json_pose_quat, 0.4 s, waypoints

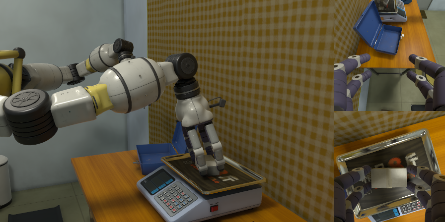R 988 -49 136, 26 8 -96, 30 -95 0, 107, tips 30 -68 234, 29 64 235, -29 66 235, -29 -67 235. L 608 469 242, 35 -57 -74, -85 -53 0, 115, tips 29 70 235, 29 -70 235, -29 -71 235, -29 70 235. Camera 1043 -1175 559, -16 96 -22, 99 17 0
{"right": {"position": [0.988, -0.049, 0.136], "rotation": [0.020, -0.979, -0.149, -0.137], "gripper": 0.107, "thumb": [0.030, -0.068, 0.234], "index": [0.029, 0.064, 0.235], "middle": [-0.029, 0.066, 0.235], "ring": [-0.029, -0.067, 0.235]}, "left": {"position": [0.608, 0.469, 0.242], "rotation": [0.174, 0.816, -0.453, 0.313], "gripper": 0.115, "thumb": [0.029, 0.070, 0.235], "index": [0.029, -0.070, 0.235], "middle": [-0.029, -0.071, 0.235], "ring": [-0.029, 0.070, 0.235]}}

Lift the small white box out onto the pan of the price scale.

{"right": {"position": [0.981, -0.051, 0.173], "rotation": [0.019, -0.979, -0.149, -0.137], "gripper": 0.137, "thumb": [0.030, -0.081, 0.234], "index": [0.029, 0.082, 0.235], "middle": [-0.029, 0.082, 0.235], "ring": [-0.029, -0.081, 0.235]}, "left": {"position": [0.608, 0.468, 0.242], "middle": [-0.029, -0.071, 0.234]}}
